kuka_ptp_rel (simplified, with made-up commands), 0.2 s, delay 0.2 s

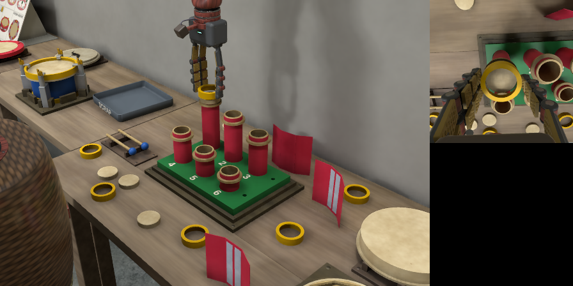R joints -11 25 33 78 0 44 2, 651 120 218, 0 0 -100, 14 -99 0, 60. Torso joints 406. Base. Camera 12 -890 732, 47 73 -50, 83 -55 -2

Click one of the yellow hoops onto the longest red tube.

PTP_REL {A1 -0.01, A2 0.44, A3 0.18, A4 -0.18, A5 0.00, A6 -0.44, A7 0.01}
GRIP(51.6)
